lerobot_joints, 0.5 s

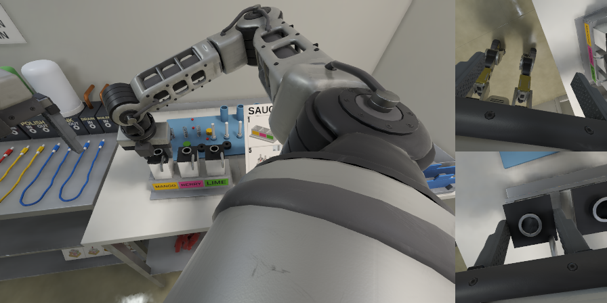R joints 97 57 -112 114 -110 81 116, 432 -295 152, 17 -25 -95, -82 -57 0, 55. L joints 117 -1 -99 80 -62 86 -102, 396 -78 335, 0 0 -100, 0 -100 0, 110. Torso joints 466. Base. Head -61 46. Camera 80 -70 540, 34 -61 -72, -87 -49 0
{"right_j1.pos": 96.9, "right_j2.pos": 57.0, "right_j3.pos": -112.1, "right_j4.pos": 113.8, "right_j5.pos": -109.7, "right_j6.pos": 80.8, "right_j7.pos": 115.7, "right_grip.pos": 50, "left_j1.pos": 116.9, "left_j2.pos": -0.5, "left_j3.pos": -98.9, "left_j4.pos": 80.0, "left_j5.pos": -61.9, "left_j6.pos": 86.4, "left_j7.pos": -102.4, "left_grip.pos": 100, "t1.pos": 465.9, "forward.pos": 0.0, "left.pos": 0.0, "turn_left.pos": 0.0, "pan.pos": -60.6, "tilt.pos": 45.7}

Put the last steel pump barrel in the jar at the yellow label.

{"right_j1.pos": 96.9, "right_j2.pos": 57.0, "right_j3.pos": -112.1, "right_j4.pos": 114.0, "right_j5.pos": -109.7, "right_j6.pos": 80.8, "right_j7.pos": 115.9, "right_grip.pos": 59, "left_j1.pos": 116.9, "left_j2.pos": -0.5, "left_j3.pos": -98.9, "left_j4.pos": 80.0, "left_j5.pos": -61.9, "left_j6.pos": 86.4, "left_j7.pos": -102.4, "left_grip.pos": 100, "t1.pos": 466.0, "forward.pos": 0.1, "left.pos": 0.0, "turn_left.pos": 0.0, "pan.pos": -60.5, "tilt.pos": 45.7}
